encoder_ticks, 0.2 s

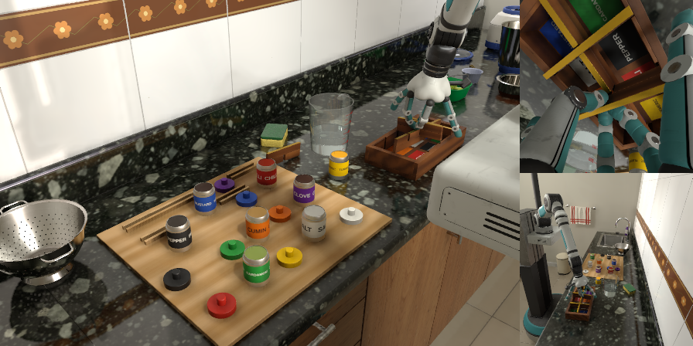R joints 47 54 90 12 28 -149, 500 -430 936, 17 -4 -98, -3 100 -4, 3, tips 0 -10 146, 99 -32 140, 4 7 144, -7 7 146, -89 -29 145. Torso joints 843. Base. Camera -30 664 1463, 63 -60 -50, -70 -71 -3
2580,2661,3071,2188,2369,353,3,0,-10,146,99,-32,140,4,7,144,-7,7,146,-89,-29,145,843,0,0,2048

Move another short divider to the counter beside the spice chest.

2579,2682,3062,2193,2361,350,16,0,16,126,100,-33,140,-8,-12,130,10,-13,128,-89,-29,145,842,0,0,2048
